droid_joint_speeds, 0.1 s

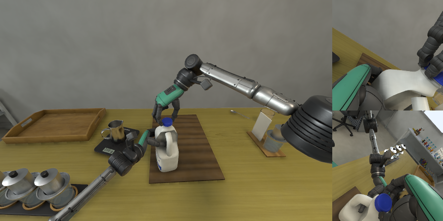R joints 98 18 -80 59 119 -84 -69, 559 -2 408, 3 1 -100, -34 94 0, 32, tips 14 23 124, 24 71 126, 6 68 125, -10 43 56, -22 42 51. L joints 27 28 -37 102 18 -21 96, 586 4 295, 32 -91 -26, -95 -32 -1, 62, tips 15 -4 124, 21 -80 126, 4 -81 126, -12 -83 121, -28 -84 109. Torso joints 231. Base. Head 0 24. Camera 156 0 703, 85 0 -53, 0 -100 0

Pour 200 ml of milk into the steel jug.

[0.02, 0.00, 0.02, -0.01, 0.00, -0.03, 0.01, 0.83, 0.000, 0.000, 0.000, 0.000, 0.000, 0.000, 0.000, 0.000, 0.000, 0.000, 0.000, 0.000, 0.000, 0.000, 0.000, 0.00, 0.00, 0.00, 0.00, 0.00, 0.00, 0.00, 0.51, 0.000, 0.000, 0.000, 0.000, 0.000, 0.000, 0.000, 0.000, 0.000, 0.000, 0.000, 0.000, 0.000, 0.000, 0.000, 0.000, 0.000, 0.000, 0.00, 0.00, 0.00]
